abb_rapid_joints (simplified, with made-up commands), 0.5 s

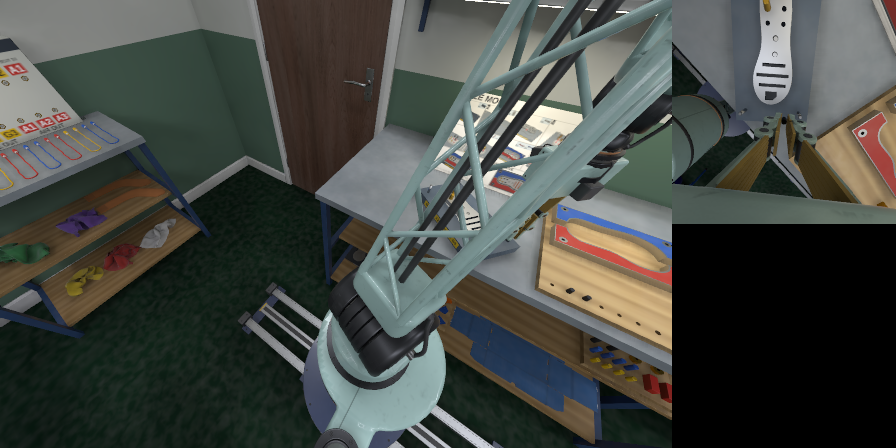R joints 113 14 135 -3 32 -65, -171 -441 103, -3 1 -100, -71 -70 1, 10. Torso joints 21. Base. Camera 23 147 595, 36 -52 -77, -83 -56 0
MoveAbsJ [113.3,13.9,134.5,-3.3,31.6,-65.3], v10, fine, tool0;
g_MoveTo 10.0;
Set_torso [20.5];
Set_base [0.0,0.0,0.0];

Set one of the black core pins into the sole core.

MoveAbsJ [100.4,14.3,131.3,-0.1,34.3,-57.8], v300, fine, tool0;
g_MoveTo 0.0;
Set_base [0.0,-0.1,0.0];
